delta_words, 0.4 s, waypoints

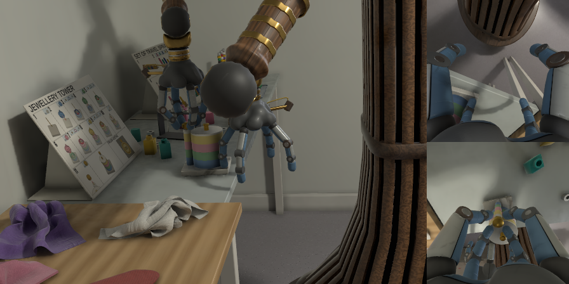R -116 420 1616, 0 100 0, 90 0 43, 38, tips 0 -28 179, 29 0 179, 0 29 178, -28 0 178. L 72 528 1513, 3 100 -1, 89 -4 -46, 180, tips 0 100 179, 100 0 179, 0 -100 179, -100 0 179. Base. Camera 566, -3 29 96, 100 9 0

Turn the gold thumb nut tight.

R left 1 ccw 38 close 1t500501499i499500500m500500499r501500500 L down 4 near 1 tipnear 1 tipright 2 open 3t500500500i500500500m500498500r500500500 B500500500
